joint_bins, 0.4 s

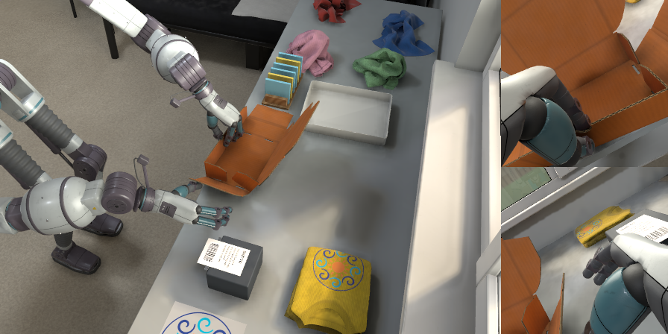R joints 27 25 -13 112 23 -40 73, 723 -148 805, 42 75 -51, 87 -50 -1, 105, tips 21 -10 151, 30 115 154, 5 115 155. L joints 48 31 -39 116 13 -84 46, 664 108 775, 1 -1 -100, -100 1 -1, 0, tips 20 -45 152, 29 -62 154, 6 -65 153. Torso joints 448. Base. Camera 1067 -850 1830, -21 63 -75, 95 32 0

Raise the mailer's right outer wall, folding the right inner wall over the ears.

161 153 101 103 185 143 99 210 128 133 129 128 128 128 128 128 128 128 128 128 128 128 128 128 0 128 128 128 128 128 128 128 128 128 128 128 128 128
